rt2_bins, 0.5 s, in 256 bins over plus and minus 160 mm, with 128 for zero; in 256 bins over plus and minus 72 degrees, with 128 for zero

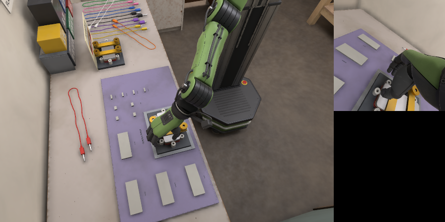R 528 -645 75, 6 3 -100, 8 -100 -3, 46, tips 15 16 124, 21 78 125, 4 77 125, -12 81 122. Base. Camera 789 -712 728, -49 13 -86, 25 97 1

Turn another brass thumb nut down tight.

0 91 120 126 120 136 126 132 128 128 128 128 128 128 128 128 128 128 128 128 128 128 128
